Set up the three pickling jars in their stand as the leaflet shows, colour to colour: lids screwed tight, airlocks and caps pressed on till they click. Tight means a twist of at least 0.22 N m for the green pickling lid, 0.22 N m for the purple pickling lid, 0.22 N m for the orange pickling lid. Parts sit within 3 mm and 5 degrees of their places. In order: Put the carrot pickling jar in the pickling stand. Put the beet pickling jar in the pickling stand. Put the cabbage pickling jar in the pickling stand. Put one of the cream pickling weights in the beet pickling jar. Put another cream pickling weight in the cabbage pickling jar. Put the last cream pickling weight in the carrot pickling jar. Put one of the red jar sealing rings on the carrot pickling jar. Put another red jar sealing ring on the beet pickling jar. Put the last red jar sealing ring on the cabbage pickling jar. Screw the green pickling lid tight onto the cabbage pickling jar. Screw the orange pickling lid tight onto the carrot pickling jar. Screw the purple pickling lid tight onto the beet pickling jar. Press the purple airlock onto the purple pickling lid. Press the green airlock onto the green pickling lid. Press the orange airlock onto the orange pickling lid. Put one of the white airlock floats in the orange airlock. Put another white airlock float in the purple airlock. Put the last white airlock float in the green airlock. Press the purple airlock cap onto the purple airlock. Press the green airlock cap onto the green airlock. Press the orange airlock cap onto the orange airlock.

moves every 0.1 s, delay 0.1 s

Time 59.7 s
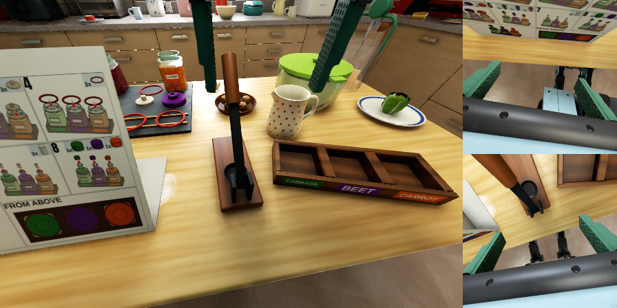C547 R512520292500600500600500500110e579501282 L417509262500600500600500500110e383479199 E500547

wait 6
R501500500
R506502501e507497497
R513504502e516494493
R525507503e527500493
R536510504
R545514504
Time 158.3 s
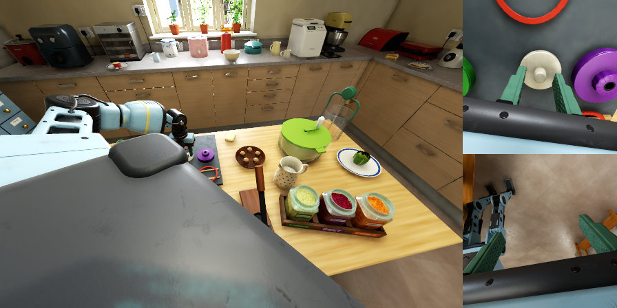C546 R628569195485597483575500433110e610525132 L446648385500600500600500496040e403555332 E542546

hold
L500500500
L500500500501500500471
hold
hold
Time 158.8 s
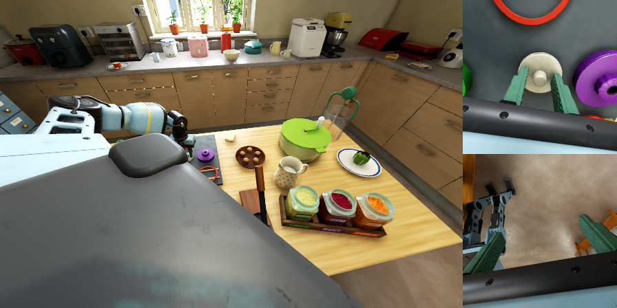C546 R628569195485597483575500433110e610525132 L446649385500600500600500496028e403555332 E542546

hold
hold
hold
L500500500500500500493
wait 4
L500494500
L501486499
L505477498499500500500
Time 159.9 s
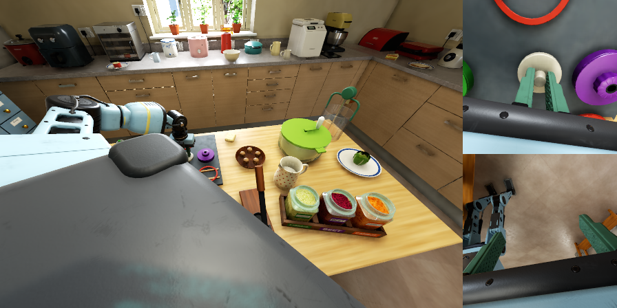C546 R628569195485597483575500433110e610525132 L446647385500600501600500496017e402555332 E542546

L511473496
L526476492
L539482489
L547485487500501501500
L550486485
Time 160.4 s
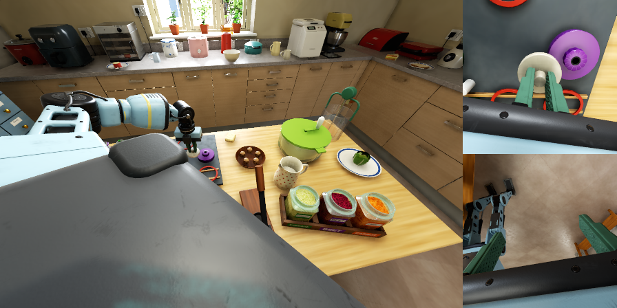C546 R628569195485597483575500433110e610525132 L459635381500600500600500496017e403553332 E542546

L550486484e522502514
L550486485499501499500
L551486485
L551486485
L550486485500501500500
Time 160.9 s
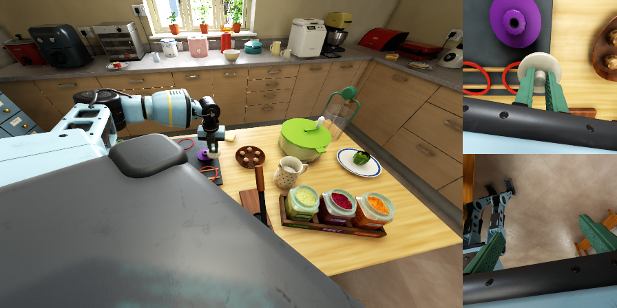C546 R627569194485597483575500433110e610525132 L486627372500600500600500495017e415555339 E542546

L550486484
L550486484500501500500
L550486485
L551486484e543498508
L550486483500501500500e543496506
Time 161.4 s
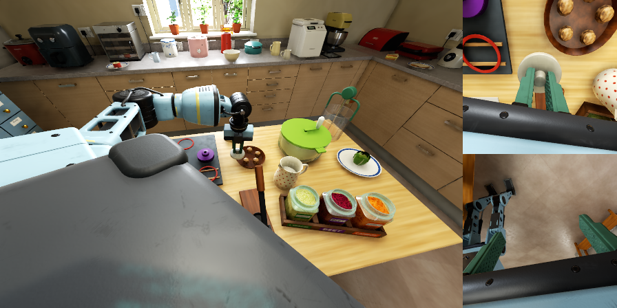C546 R627569194485597483575500433110e610525132 L513620364500600500600500493017e435557346 E542546

L548486481
L546488478
L546487474
L544490470500501500500
L543494468
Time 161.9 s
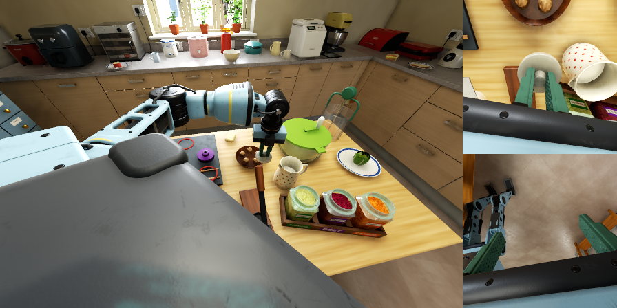C546 R628569195485597483575500433110e610525132 L539613351500600500600500492017e458556347 E542546

L543496467
L543497467500501499500
L543497468
L544497468
L543498468
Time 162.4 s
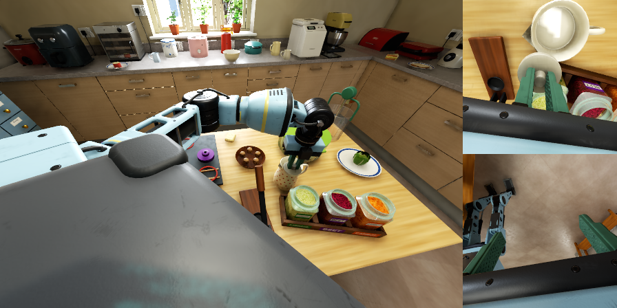C546 R628569195485597483575500433110e610525132 L562611333500600500600500491017e482556342 E542546

L544499467500501500500
L543500468
L542500469
L540501471
L535501474501501499500
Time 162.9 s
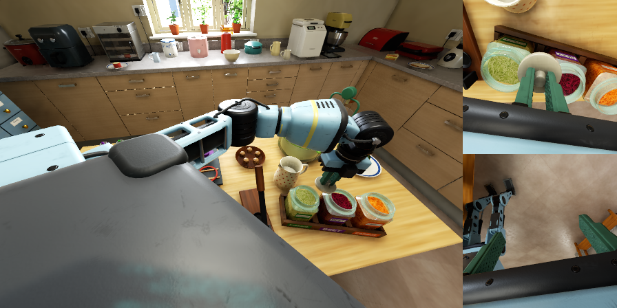C546 R628569195485597483575500433110e610525132 L585611316499600499600501490017e506556328 E542546

L527501479
L518501486
L511501492
L505500497
hold
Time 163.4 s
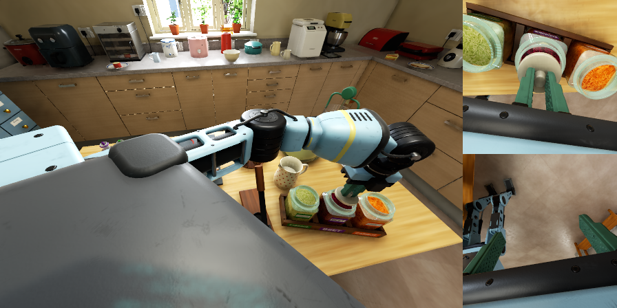C546 R628569195485597483575500433110e610525132 L596611307500600500599500489017e518555315 E542546

hold
L500504501
L500508502
L500512501
L500513500
L500514500
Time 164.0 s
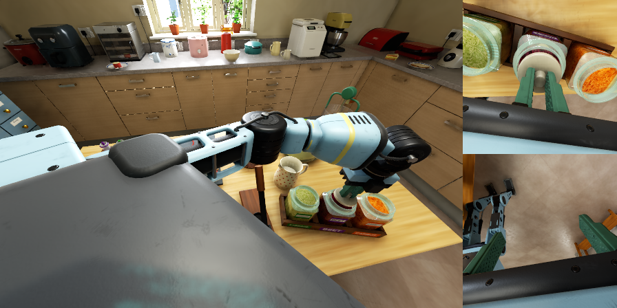C546 R628569195485597483575500433110e610525132 L597614307500600500599500489017e519556314 E542546

L500513500
L500513500
L500513500
L500511500
L500508500
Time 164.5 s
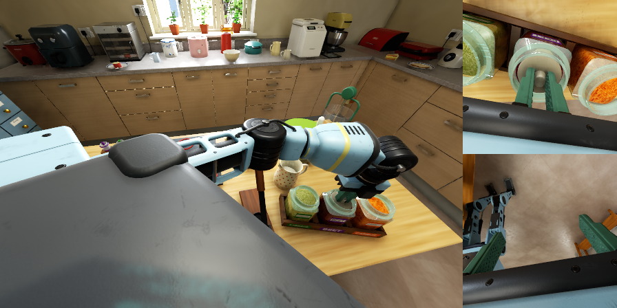C546 R628569195485597483575500433110e610525132 L597622307500600500599500489017e519560313 E542546

hold
hold
L500501500499500501513
hold
L500500500500500500500
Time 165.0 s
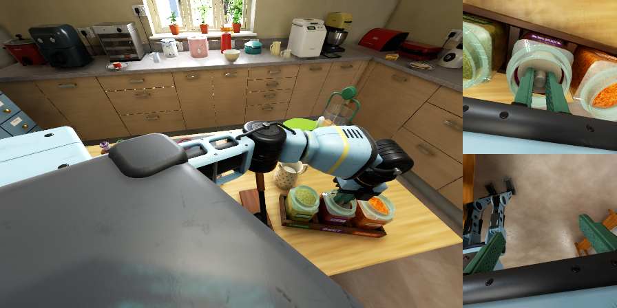C546 R628569195485597483575500433110e610525132 L597624307500600500599500489025e519561312 E542546

hold
L500499500500500500510
L500494500
L500486500
L500477500
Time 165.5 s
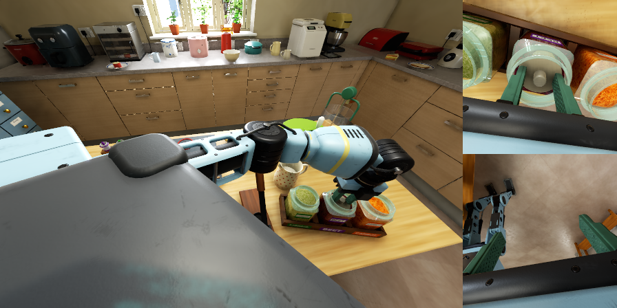C546 R628569195485597483575500433110e610525132 L597623307500600500599500489040e519561312 E542546

L500472500
L500476500
L500486500
L500494500
hold
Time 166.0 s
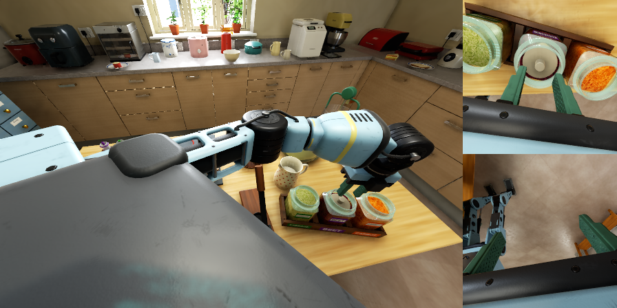C546 R628569195485597483575500433110e610525132 L597612307500600500599500489040e519555314 E542546

hold
hold
B499502505
B497506519
B494511535
B492514542
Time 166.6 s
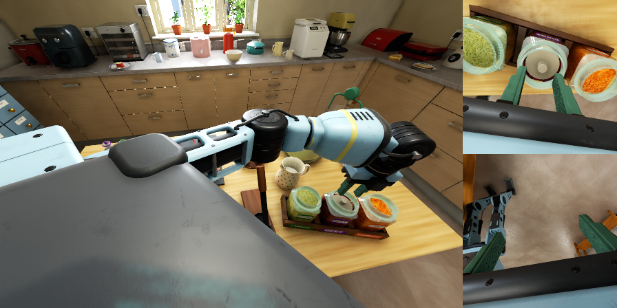C546 R628569195485597483575500433110e610525132 L596611308499600500599501489040e518555314 E542546

B493513537
L500499499 B496507520
hold
hold
hold
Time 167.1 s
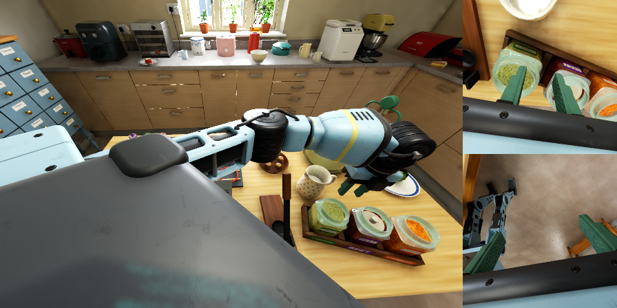C546 R628569194485597483575499433110e611525131 L597611307500600500599500489040e520554314 E542546

hold
hold
hold
hold
hold
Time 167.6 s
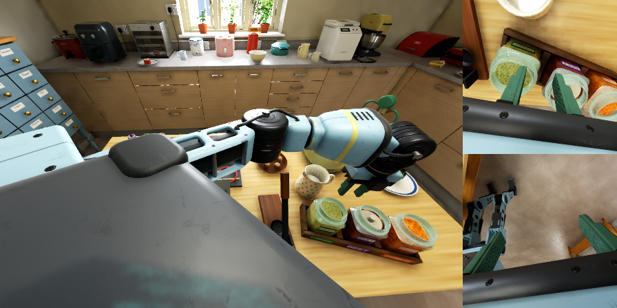C546 R628569195485597483575500433110e610525132 L597611307500600500599500489040e519554314 E542546

hold
L494500505
L488501510500499500500
L478503520500498500500
L469504528500497500500
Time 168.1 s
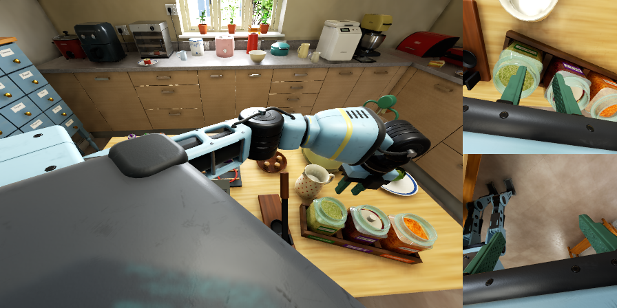C546 R628569195485597483575500433110e610525132 L594611309500600500599500490040e516555317 E542546

L462504534500497500500
L459504535500497500500
L458504536500496500500
L458505536499496501500
L458505537499497501500
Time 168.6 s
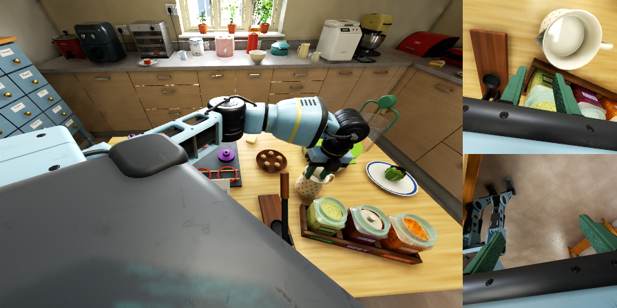C546 R628569195485597483575500433110e610525132 L575613327501600500600500496040e496557335 E542546

L459505537500497500500
L458506537500496500500
L458507536500497500500
L458507536500497500500
L458506536500496500500
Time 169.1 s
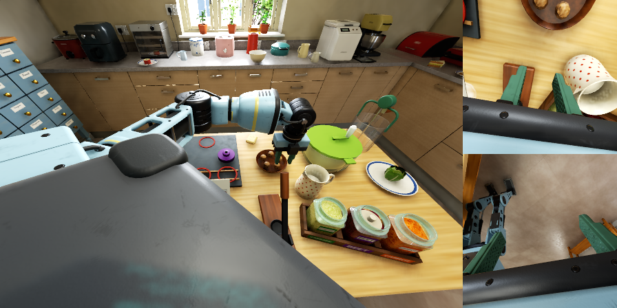C546 R628569195485597483575500433110e610525132 L552617347500600500600500502040e474558345 E542546

L458507536500496501500
L458508536500497501500
L457508533500497500500
L454508531500496500500
L452508528500496500500
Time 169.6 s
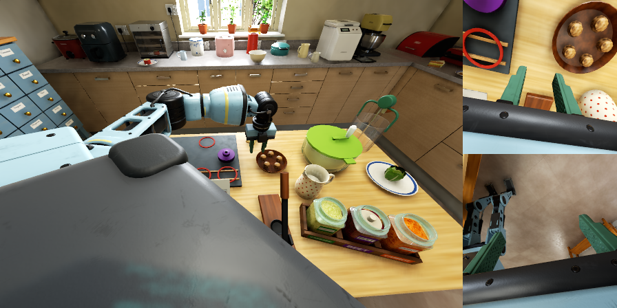C546 R628569195485597483575500433110e610525132 L529621367500600500600500508040e453559347 E542546

L451508524500496500500
L450508521500497500500
L448508518500497500500
L447508514500496500500
L446508512501496500500
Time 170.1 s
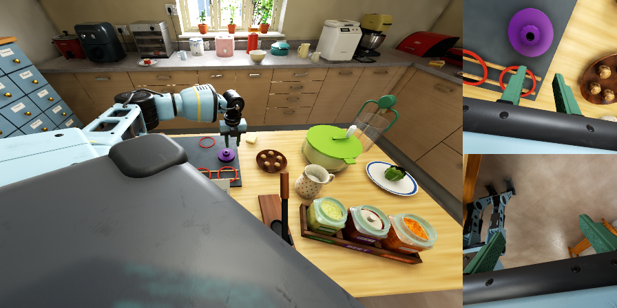C546 R628569195485597483575500433110e610525132 L503625380500600500599500515040e433558345 E542546

L446508509500497500500
L445507507500497501500
L446507506500496501500
L446508506500496500500
L445508506500496500500
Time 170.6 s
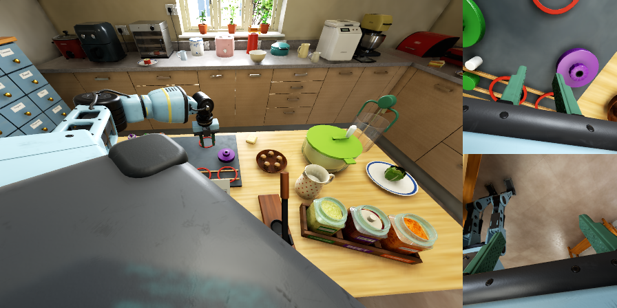C546 R628569195485597483575500433110e610525132 L473629385500600500598500522040e413556338 E542546

L444507506500497500500
L445507507500497500500
L446507507501497500500
L445508506500496500500
L445507506500496500500
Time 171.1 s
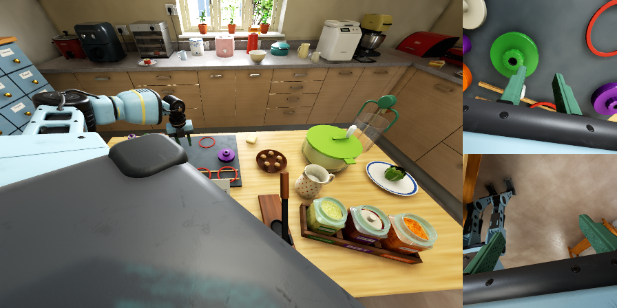C546 R628569195485597483575500433110e610525132 L443634389500600500596500528040e399551330 E542546

L446507506500497500500
L448507506501497501500
L456506506501497501500
L465504504500498500500
L476503503500498500500
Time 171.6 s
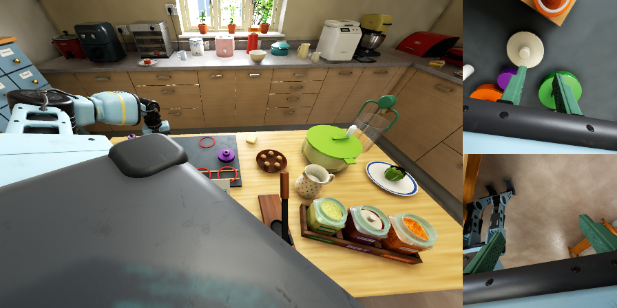C546 R628569195485597483575500433110e610525132 L416638392500600500594500534040e394549325 E542546

L485501502
L494501501
L498500500
hold
L500500500
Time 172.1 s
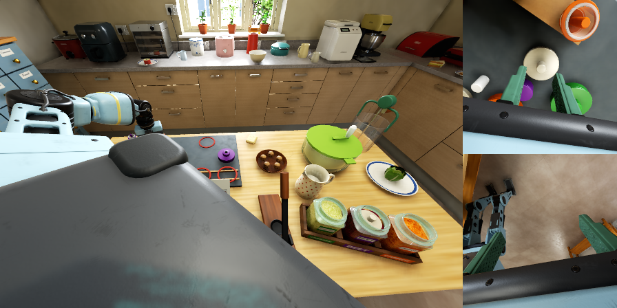C546 R628569195485597483575500433110e610525132 L408639393500600500594500535040e394549325 E542546

hold
hold
hold
L501500501
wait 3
L501506499
L502513499
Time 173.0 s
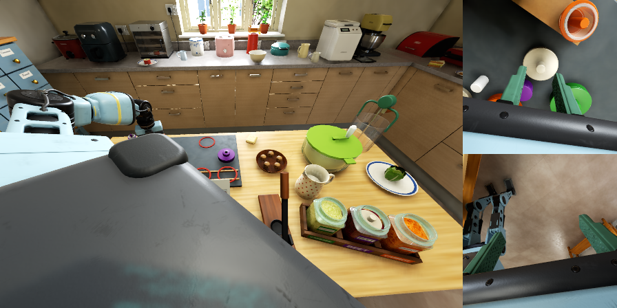C546 R628569195485597483575500433110e610525132 L408639393500600500594500535040e394549325 E542546

L502519500
L501521500
L500518500
L500512500
L500505500
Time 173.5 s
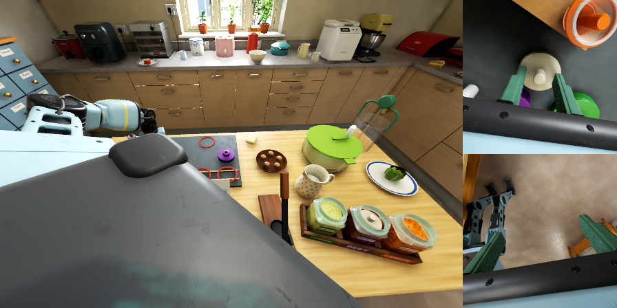C546 R628569195485597483575500433110e610525132 L409649393500600500594500535040e397553327 E542546

L500502500
hold
L500500500500500500471
hold
hold
hold
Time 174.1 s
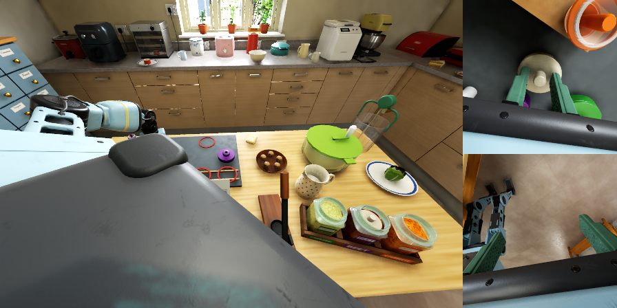C546 R628569195485597483575500433110e610525132 L409650393500600500594500535025e397553328 E542546

hold
hold
L500500500500500500493
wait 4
L500494500
L501486500
L504477498
L510473496500501500500
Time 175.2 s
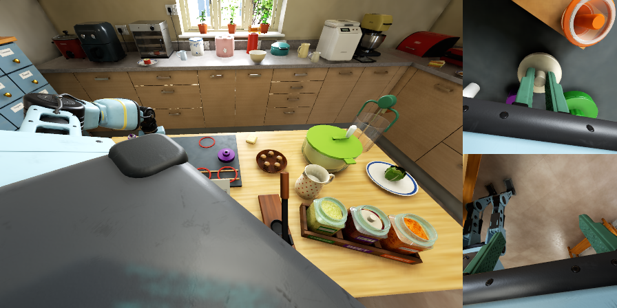C546 R628569195485597483575500433110e610525132 L409646393500600500594500535017e396552327 E542546

L523476493500502500500
L536483489499503500500
L546488486499504500500
L550490485500504500500
L551491485500504500500
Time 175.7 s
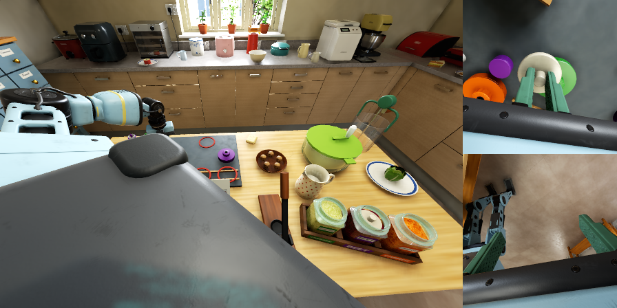C546 R628569195485597483575500433110e610525132 L427635387500600500595500530017e393548324 E542546

L551492485499504499500
L551492485499504499500
L551492485500504500500
L550492485500504500500e516505513
L550492485499504500500e521504516
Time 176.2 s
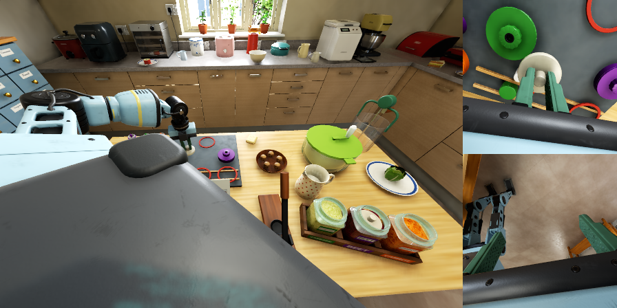C546 R628569195485597483575500433110e610525132 L454630379500600500597500523017e398551328 E542546

L551491486500504500500
L551493484499504500500
L551491485500504499500
L551491484500504500500
L551492484500504500500
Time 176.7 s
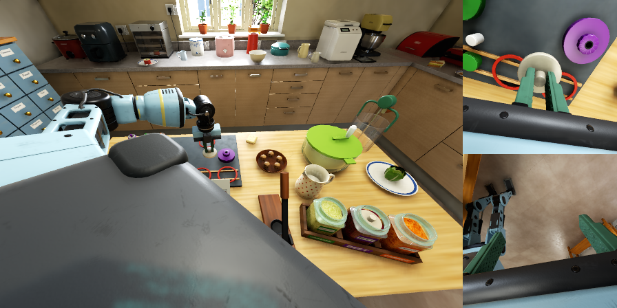C546 R628569195485597483575500433110e610525132 L481626371500600500599500516017e410554337 E542546

L552492485500504500500
L551492485500504500500
L551491485500504500500
L551491485500504499500
L550491485500504499500e544500509
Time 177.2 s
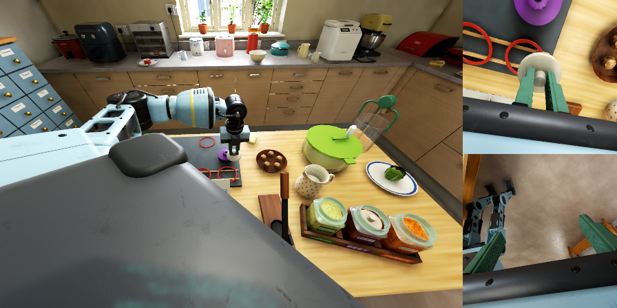C546 R628569195485597483575500433110e610525132 L509621362500600500600500508017e431558345 E542546

L550492485500504500500
L551491485500504500500
L551491485500504500500
L550492485500504500500
L551492485500504499500
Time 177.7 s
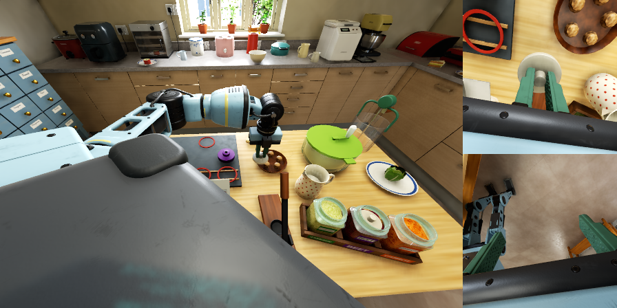C546 R627569194485597483575500433110e610525132 L537616353500600500600500501017e456559347 E542546

L551491485500504499500
L550492485500504500500
L550493484500504500500
L547494482501504499500
L542496478501504499500
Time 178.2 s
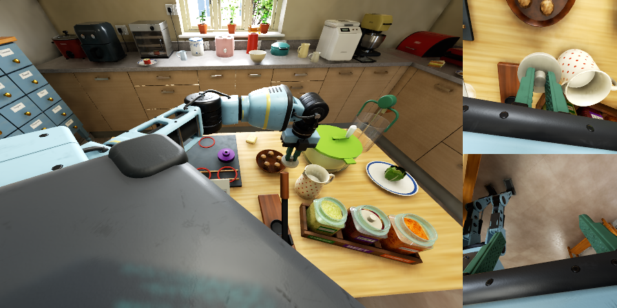C546 R627569194485597483575500433110e610525132 L564612345500600499600500493017e483557341 E542546

L532497468500504500500
L525497457500505500500
L519498451500505500500
L515498449500504500500
L513499449500503500500
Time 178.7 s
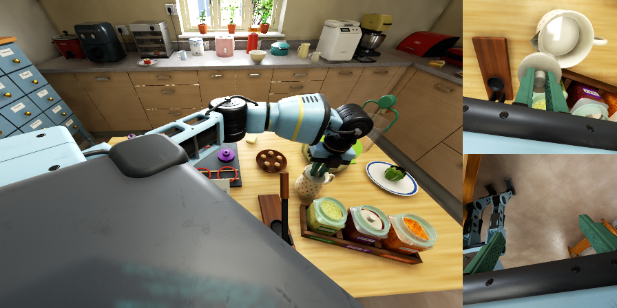C546 R627569194485597483575500433110e610525132 L579611324500600500599500485017e500556332 E542546

L513500452500503500500
L511501460499503500500
L509501468499503500500
L506500479
L503500487500501500500
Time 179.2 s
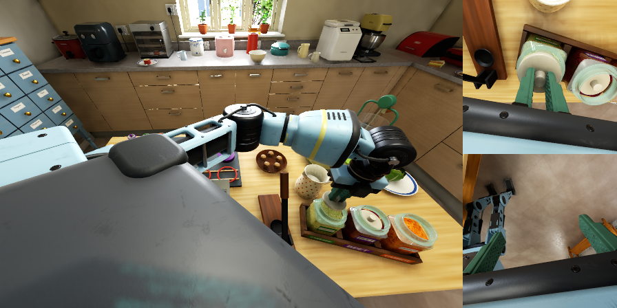C546 R627569194485597483575500433110e610525132 L584611302500600500598500480017e509557325 E542546

L501500495
hold
hold
L500504500
L500508500
L499512500
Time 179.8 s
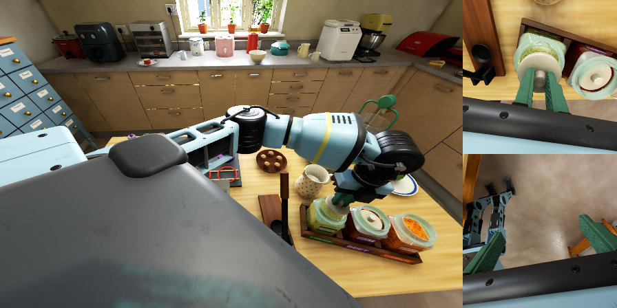C546 R628569194485597483575500433110e610525132 L585611299500600500598500480017e510558323 E542546

L499513500
L500514500
L500513500
L500513500
L500513500
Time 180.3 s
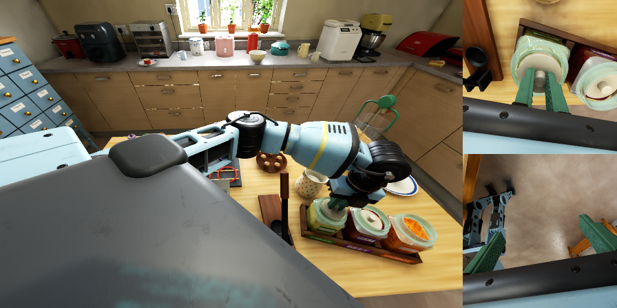C546 R627569194485597483575500433110e610525132 L585618299500600500598500479017e510561323 E542546

L500511500
L500508500501500500504
L500504500
L500503500500500500500
hold
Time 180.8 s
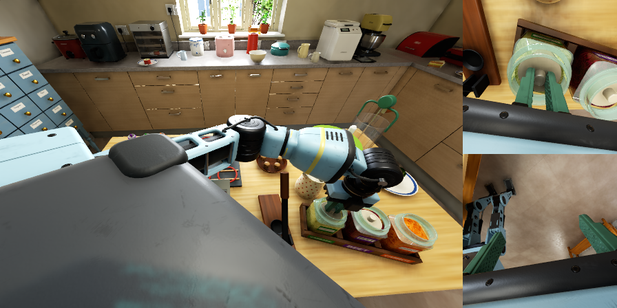C546 R628569195485597483575500433110e610525132 L585623299500600501598500480017e510563322 E542546

hold
hold
hold
L500500500
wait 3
L500500500500500500513
hold
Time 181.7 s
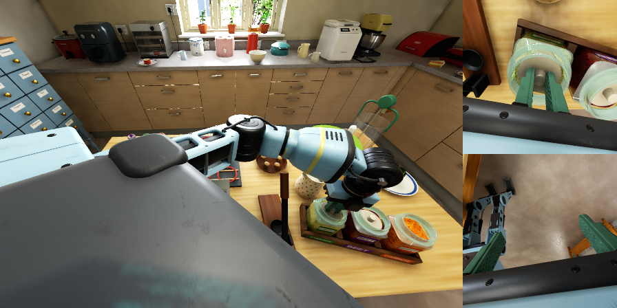C546 R627569194485597483575500433110e610525132 L585623299500600500598500480017e510563322 E542546

hold
hold
L500498500
L500494500
L499485500500500500510
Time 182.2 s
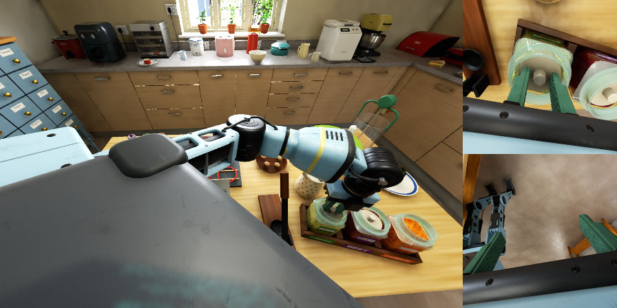C546 R627569194485597483575500433110e610525132 L585622299500600500598500479030e510563322 E542546

L497471501
L491460502500499500500
L479457505500497500500
L469458508499496500500
L464460510499496501500
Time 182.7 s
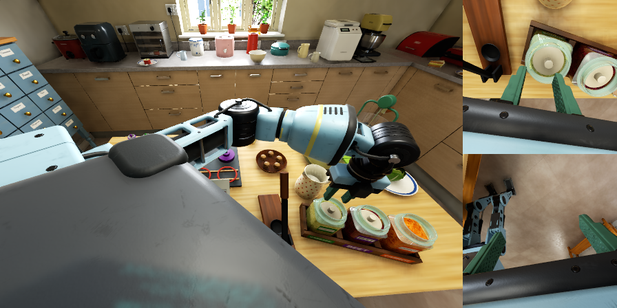C546 R627569195485597483575500433110e610525132 L578604301501600501598500482040e506555328 E542546

L462462510500496501500
L460466510500496501500
L456471512500495501500e462477522
L453477513499495500500e457479521
L450482513499495500500
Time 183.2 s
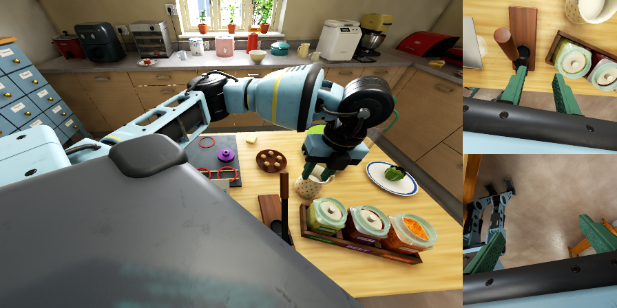C546 R627569194485597483575500433110e610525132 L556586307500600501600500490040e489545340 E542546

L449487513500496501500
L448492514500496501500e449489512
L448495514499495501500e443487510
L448497514499495501500
L447498514499496501500
